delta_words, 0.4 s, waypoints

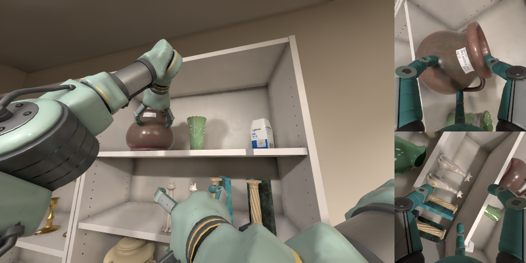R -19 102 316, -24 6 97, -2 -100 6, 116, tips 0 -66 147, 57 33 147, -57 33 147. L -171 -163 495, -37 34 87, -13 -94 31, 99, tips 0 56 146, 48 -28 146, -52 -31 146. Camera 227, 0 -21 98, 100 0 0

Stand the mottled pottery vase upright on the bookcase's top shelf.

R down 1 away 3 tipaway 0 close 1t500500500i500501500m501500500 L left 5 down 3 away 13 tipaway 1 ccw 1 tipleft 1 open 11t500504501i507496501m495498501
